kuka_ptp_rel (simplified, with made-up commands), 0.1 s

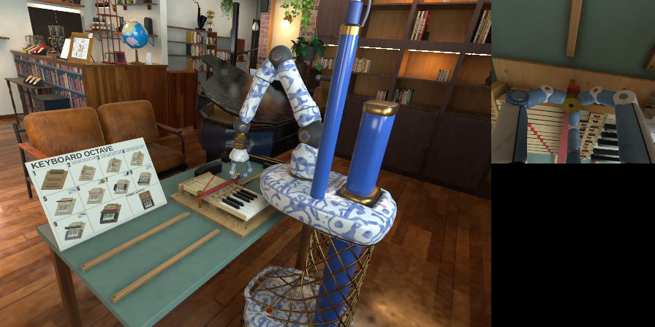R joints 10 31 23 135 -39 19 -112, 374 60 78, 1 0 -100, -94 35 -1, 19, tips 0 -20 132, 13 8 132, -15 10 132. Torso joints 574. Base. Camera -363 1015 650, 54 -75 -38, -79 -61 8

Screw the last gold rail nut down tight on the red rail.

PTP_REL {A1 -1.59, A2 -0.16, A3 -1.95, A4 -0.27, A5 4.49, A6 -0.45, A7 8.19}
GRIP(5.0)
